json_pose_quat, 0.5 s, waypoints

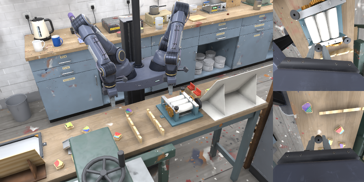R 385 -337 152, 0 0 -100, 100 -1 0, 26. L 426 22 152, 0 0 -100, 93 -38 0, 24. Base. Camera 1437 -579 964, -77 29 -57, 38 92 -5
{"right": {"position": [0.385, -0.337, 0.152], "rotation": [0.001, 0.711, 0.703, 0.001], "gripper": 0.026}, "left": {"position": [0.426, 0.022, 0.152], "rotation": [0.001, -0.830, -0.558, 0.000], "gripper": 0.024}, "base": [0.000, 0.000, 0.000]}

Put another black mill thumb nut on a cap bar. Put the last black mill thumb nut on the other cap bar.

{"right": {"position": [0.385, -0.213, 0.155], "rotation": [0.000, 0.465, 0.885, 0.001], "gripper": 0.000}, "left": {"position": [0.495, 0.094, 0.156], "rotation": [-0.001, -0.560, -0.829, 0.000], "gripper": 0.000}}
